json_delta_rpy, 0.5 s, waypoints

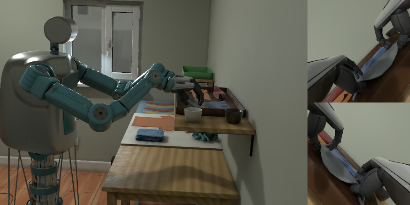R 705 -78 372, 52 10 -85, 83 16 53, 21, tips 15 29 124, 21 65 125, 4 65 125. L 705 75 373, 52 -10 -85, -83 17 -53, 21, tips 15 -29 124, 21 -65 125, 4 -65 125. Base. Camera 616 -1687 710, -6 98 -21, 100 6 4

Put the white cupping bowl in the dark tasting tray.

{"right": {"position": {"x": -28.1, "y": 1.2, "z": 2.5}, "rotation": {"roll": -1.5, "pitch": 8.9, "yaw": 0.8}, "thumb": {"thumb_x": -0.1, "thumb_y": -0.6, "thumb_z": 0.1}, "index": {"index_x": 0.1, "index_y": 0.5, "index_z": 0.1}, "middle": {"middle_x": 0.2, "middle_y": 0.3, "middle_z": 0.1}}, "left": {"position": {"x": -28.1, "y": -0.5, "z": 2.0}, "rotation": {"roll": 1.8, "pitch": 8.7, "yaw": -0.8}, "thumb": {"thumb_x": 0.4, "thumb_y": 0.6, "thumb_z": -0.5}, "index": {"index_x": 0.0, "index_y": 0.1, "index_z": 0.0}, "middle": {"middle_x": 0.0, "middle_y": 0.1, "middle_z": 0.0}}, "base": {"forward": 0.1, "left": 0.0, "turn_left": 0.0}}
